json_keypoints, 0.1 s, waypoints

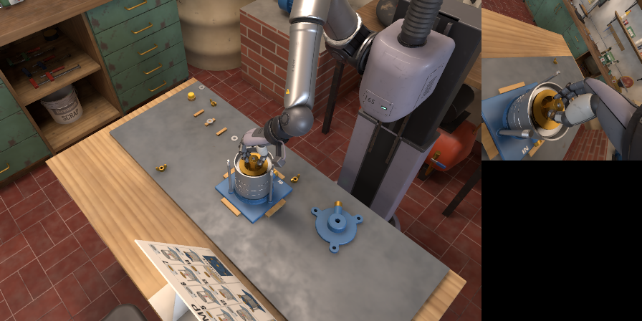R 473 -120 1018, -1 0 -100, 33 -94 0, 20, tips 13 23 104, 20 56 105, 5 57 105, -8 36 47. Base. Camera 883 305 1755, -41 -47 -78, -73 68 -3
{"arm": {"points": [473.6, -119.5, 1138.3, 466.1, -100.7, 1018.3, 479.4, -138.8, 1018.3], "thumb": [13.2, 23.3, 104.2], "index": [20.4, 55.9, 105.4], "middle": [4.6, 56.5, 105.4], "ring": [-8.2, 35.8, 47.0]}, "base": [0.0, 0.0, 0.000]}

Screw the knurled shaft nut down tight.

{"arm": {"points": [472.4, -119.2, 1138.6, 453.1, -108.9, 1018.6, 490.7, -130.8, 1018.6], "thumb": [13.8, 22.2, 104.2], "index": [20.3, 57.0, 105.5], "middle": [4.6, 57.2, 105.3], "ring": [-8.2, 34.9, 47.8]}, "base": [0.2, -0.4, 0.000]}
